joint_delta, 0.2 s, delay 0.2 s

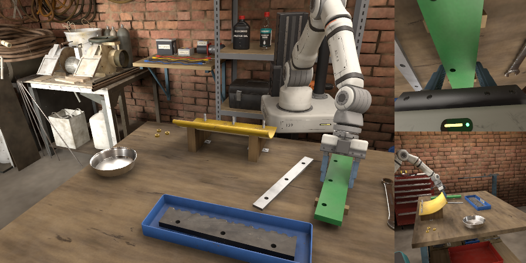R joints -1 36 98 -26 26 47, 705 -33 38, 38 -18 -91, 43 90 0, 60. Torso joints 421. Base. Camera 1416 -352 529, -90 -7 -43, -6 100 -4

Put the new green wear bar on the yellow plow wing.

R502468491537535451484 B500500500
